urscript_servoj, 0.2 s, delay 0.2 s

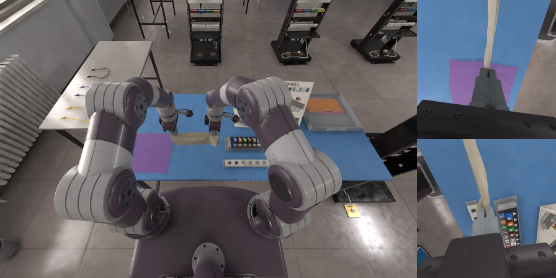R joints -23 15 45 77 -1 43 -63, 434 -30 215, 0 -1 -100, 100 -6 0, 2. L joints -4 4 56 78 0 41 90, 434 168 215, 0 0 -100, -100 7 0, 2. Torso joints 768. Base. Camera 11 1 849, 52 0 -85, 0 -100 0
servoj([-0.4058, 0.2599, 0.7936, 1.3385, -0.0090, 0.7547, -1.0941]) # right
rq_move(249) # right
servoj([-0.0614, 0.0747, 0.9747, 1.3684, -0.0087, 0.7206, 1.5712]) # left
rq_move(249) # left
set_torso([0.768])
set_base([0.000, 0.000, 0.0000])

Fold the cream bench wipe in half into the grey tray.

servoj([-0.4024, 0.2574, 0.7951, 1.3412, -0.0103, 0.7529, -1.0960]) # right
rq_move(252) # right
servoj([-0.0659, 0.0744, 0.9744, 1.3685, -0.0139, 0.7214, 1.5795]) # left
rq_move(252) # left
set_base([0.000, -0.027, 0.0000])
